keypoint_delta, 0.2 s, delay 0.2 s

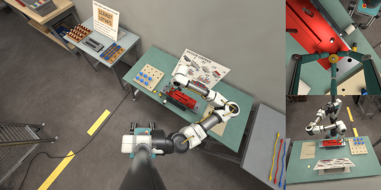R 265 850 382, 0 100 0, -96 0 27, 27, tips 0 -20 199, 18 8 200, -16 11 200. Base. Camera 955, 0 93 36, 100 0 0

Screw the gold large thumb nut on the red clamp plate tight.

R500500500481500505519500495t500519494i473487489m525484489 B500500500
